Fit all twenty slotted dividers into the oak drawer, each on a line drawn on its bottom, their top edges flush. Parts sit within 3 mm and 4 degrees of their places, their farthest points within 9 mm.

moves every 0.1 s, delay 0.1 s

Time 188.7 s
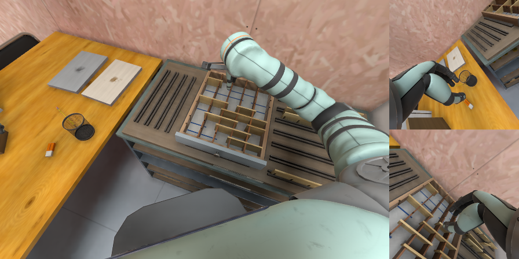C560 R533603360501600500534500594025t513521604i518558606m503558605e592587310 L382592299501600500484500401025t513480604i518442605m503442605e375523207

hold
hold
hold
hold
R501502499e504496503 L501502499
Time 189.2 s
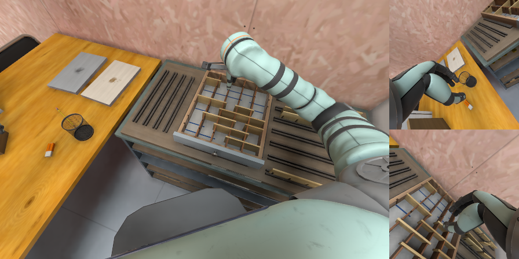C560 R533603360500600500534500594025t513521604i518558606m503558605e590587311 L381591300500600500484500401025t513480604i518442605m503442605e373523208

R503510498e511491508 L503508498e500508502
R502518499e513492512 L503516499e501513504
R501523500499500500500e512495513 L501523500499500500500e501517505
R500525501e510498512 L500525500e501516506
R500522500e508499510 L500523500e502513505
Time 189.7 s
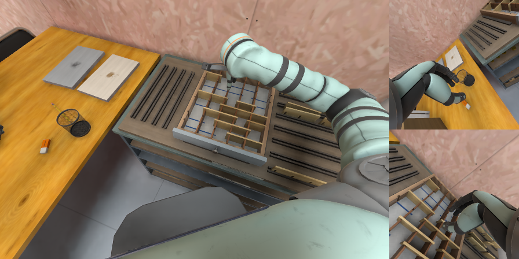C561 R533605358500600500534500594025t513521604i518558606m503558605e595577313 L382592297500600499484500401025t513480604i518442605m503442605e373522207

R501518498e507500509 L501518499e503510505
R502516498e506499509 L501515498e504508504
R501513498e504497510 L501513498501500500500e505507504
R501506499e503493510 L501507498e506504502
Re502490506 L501500498e504502500
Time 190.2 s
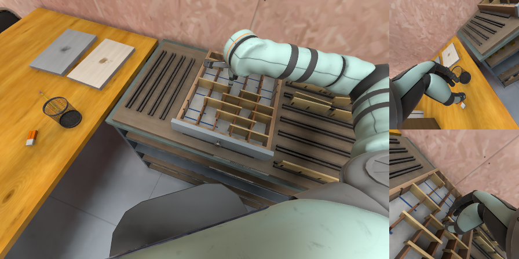C563 R535604352500600500534500594025t513521604i518558606m503558605e600564313 L383591292500600500484500401025t513480604i518442605m503442605e377514204

hold
R501497498501500500500
hold
R500500499
Re499508499
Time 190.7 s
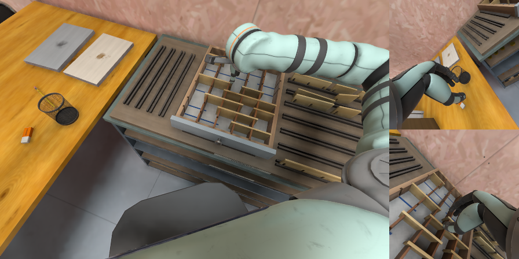C563 R535601351500600501534499594025t513521604i518558606m503558605e601559314 L384589291501600500484500401025t513480604i518442605m503442605e378512203

Re497522496
Re495534493
Re492539491
Re489540490
R501499499500500500500e488533491
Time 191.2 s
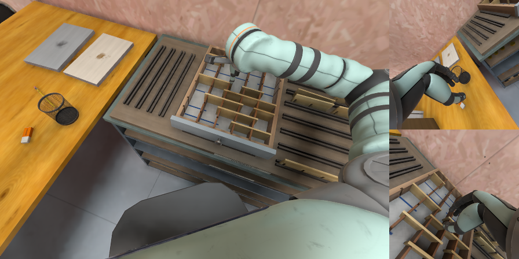C564 R535601351500600500534500594025t513521604i518558606m503558605e599571311 L384589291501600500484500401025t513480604i518442605m503442605e378512203

Re493518495
hold
hold
R502499499
R508500500e508495497
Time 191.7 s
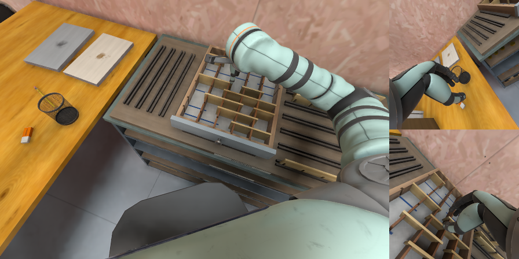C564 R535601351500600500534500594025t513521604i518558606m503558605e596580308 L384589291501600500484500401025t513480604i518442605m503442605e378512203

R518500502e517490493
R534501504e528493482
R548503506
R557504508e535500464
R563504509e534498460
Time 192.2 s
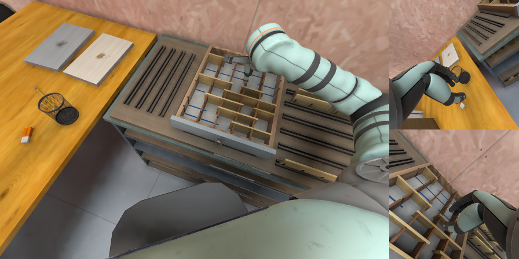C564 R549602353500600500534500594025t513521604i518558606m503558605e608576300 L384589291501600500484500401025t513480604i518442605m503442605e378512203

R565504509e531492461
R564504509e526490463
R563504509e521491467
R563504509e516493471
R564505510e511496476
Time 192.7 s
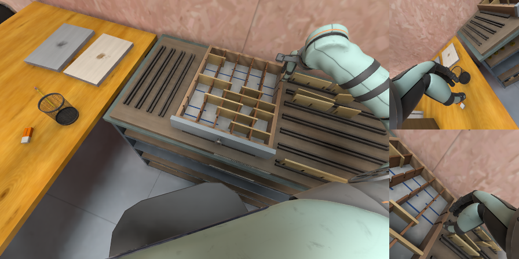C563 R584605359500600500534500594025t513521604i518558606m503558605e624572280 L384589291501600500484500401025t513480604i518442605m503442605e378512203

R564504510e507498482
R563505509
R563505508
R563506509
R562509509
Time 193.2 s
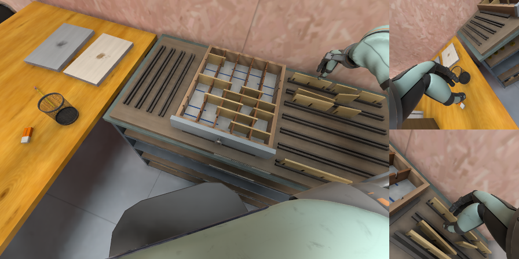C563 R623608365500600500534500594025t513521604i518558606m503558605e628570270 L384589291501600500484500401025t513480604i518442605m503442605e378512203

R558513508
R551517508
R538521506
R525523504
R512519502
